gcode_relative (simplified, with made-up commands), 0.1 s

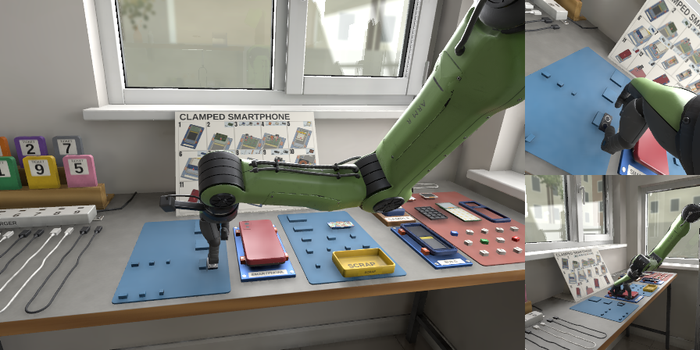R 389 -447 26, 0 0 -100, 3 -100 0, 25, tips 16 19 107, 16 75 107, 6 44 75, -10 40 66. Base. Camera 383 94 375, -16 -93 -32, -99 17 2

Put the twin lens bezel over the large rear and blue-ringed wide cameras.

G91 G1 X-0.1 Y-0.1 Z-9.0
